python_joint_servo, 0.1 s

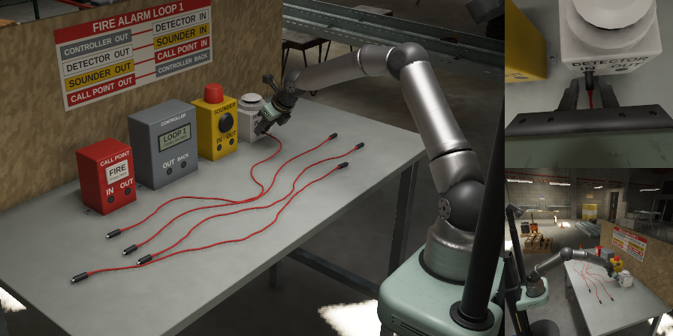R joints 35 47 34 78 -31 28 6, 762 -151 50, 57 0 -82, 0 -100 0, 32. Torso joints 461. Camera -378 1215 857, 58 -67 -47, -76 -66 0
arm.servo_j([0.605, 0.819, 0.592, 1.368, -0.545, 0.491, 0.107])
arm.gripper.move(0.032)
torso.move(0.461)

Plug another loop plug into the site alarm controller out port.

arm.servo_j([0.646, 0.754, 0.642, 1.432, -0.520, 0.505, 0.069])
